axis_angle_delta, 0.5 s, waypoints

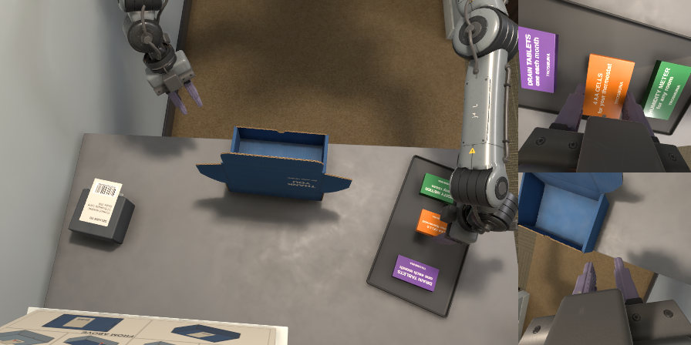R 631 -123 1011, 14 40 -91, 77 -62 -15, 30. L 607 531 869, 1 -14 -99, -100 -9 1, 54. Base. Camera 983 296 1903, -28 -20 -94, -45 89 -6

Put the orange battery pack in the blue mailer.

right position: 0.0 0.0 0.0
left position: 0.3 -2.3 3.2; rotation: -0.06 0.00 1.00 8.5; gripper: 4.4
base: 0.0 0.0 0.0
